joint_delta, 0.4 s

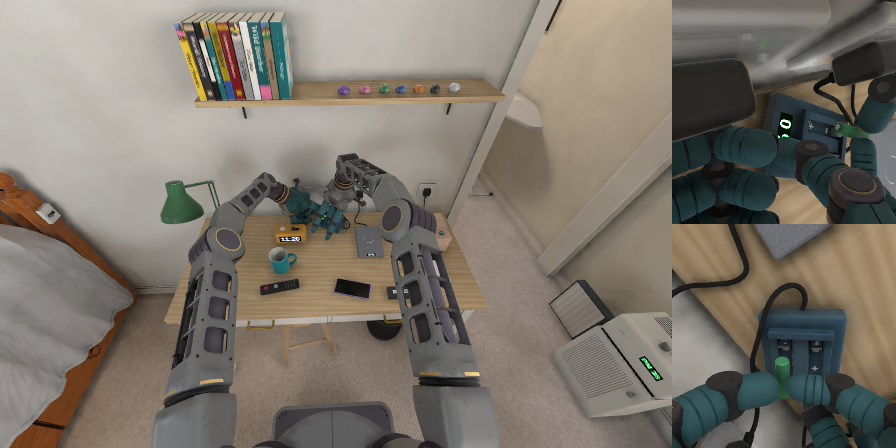R joints -2 75 14 38 -33 57 -132, 1013 -48 76, 25 12 -96, -83 53 -14, 5, tips 0 -19 208, 37 137 226, 0 14 210, -37 142 223. L joints 12 80 25 33 -7 55 69, 1020 38 53, 24 -59 -77, -28 -80 53, 0, tips 0 0 232, 37 -18 173, 0 -18 174, -37 -18 173. Torso joints 33. Camera 60 -3 987, 69 -3 -72, -5 -100 0

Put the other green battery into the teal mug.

R505474502529503503501495t500506496i500488506m500492496r500486507 L498503497499498499501500t500497498i500500500m500500500r500500500
